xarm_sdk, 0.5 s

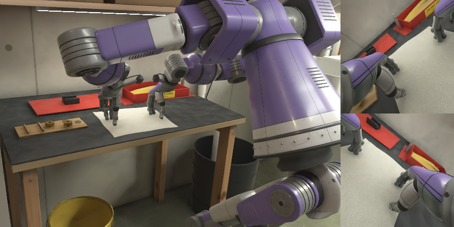R 430 108 14, -8 0 -100, 100 -1 -8, 52, tips 15 14 124, 24 80 125, 7 83 125, -10 40 66. L 443 290 14, -7 1 -100, -99 12 8, 53, tips 15 -14 124, 24 -84 126, 6 -82 126, -10 -41 66. Base. Camera -546 722 433, 77 -54 -34, -55 -83 7
right.set_servo_cartesian([429.9, 108.5, 14.0, -175.3, 0.1, 89.3])
right.set_gripper_position(460)
right.move_thumb(15.0, 14.5, 124.2)
right.move_index(24.3, 79.7, 125.1)
right.move_middle(6.9, 83.2, 125.0)
right.move_ring(-10.2, 40.3, 66.1)
left.set_servo_cartesian([443.0, 290.5, 14.3, 175.7, 0.1, -96.7])
left.set_gripper_position(473)
left.move_thumb(15.1, -14.3, 124.4)
left.move_index(23.8, -83.7, 126.1)
left.move_middle(6.4, -81.9, 125.6)
left.move_ring(-9.9, -40.5, 66.5)
base.move(0.0, 0.0, 0.0)

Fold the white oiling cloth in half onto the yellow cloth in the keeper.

right.set_servo_cartesian([445.1, 111.2, 12.4, -184.8, 0.0, 89.3])
right.set_gripper_position(443)
right.move_thumb(15.1, 14.4, 124.2)
right.move_index(23.3, 79.7, 125.1)
right.move_middle(6.7, 78.7, 125.5)
right.move_ring(-10.2, 40.3, 66.2)
left.set_servo_cartesian([456.6, 286.8, 10.9, 184.8, 0.2, -96.6])
left.set_gripper_position(440)
left.move_thumb(15.1, -15.0, 124.4)
left.move_index(23.7, -78.9, 125.3)
left.move_middle(6.4, -78.3, 125.6)
left.move_ring(-9.9, -40.5, 66.6)
base.move(0.0, 0.1, 0.0)
